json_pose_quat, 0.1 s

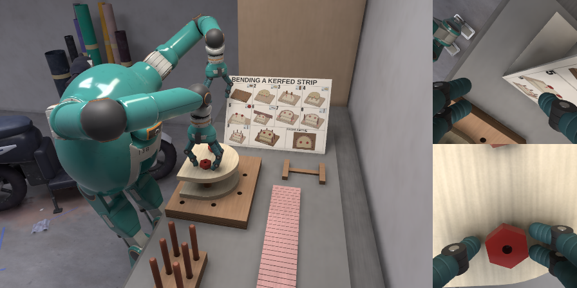R 412 -67 157, 0 1 -100, 98 17 0, 44, tips 0 -32 145, 12 30 146, -12 30 146. L 300 291 226, 0 1 -100, 69 72 0, 62, tips 0 40 146, 12 -39 147, -12 -39 147. Base. Camera 815 -774 739, -38 76 -53, 91 42 -6
{"right": {"position": [0.412, -0.067, 0.157], "rotation": [0.002, -0.643, -0.766, -0.003], "gripper": 0.044, "thumb": [0.000, -0.032, 0.145], "index": [0.012, 0.030, 0.146], "middle": [-0.012, 0.030, 0.146]}, "left": {"position": [0.300, 0.291, 0.226], "rotation": [0.002, -0.374, -0.927, -0.003], "gripper": 0.062, "thumb": [0.000, 0.040, 0.146], "index": [0.012, -0.039, 0.147], "middle": [-0.012, -0.039, 0.147]}, "base": [0.000, 0.000, 0.000]}

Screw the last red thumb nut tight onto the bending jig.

{"right": {"position": [0.412, -0.068, 0.157], "rotation": [0.002, -0.637, -0.771, -0.002], "thumb": [0.000, -0.031, 0.146], "index": [0.012, 0.029, 0.146]}}
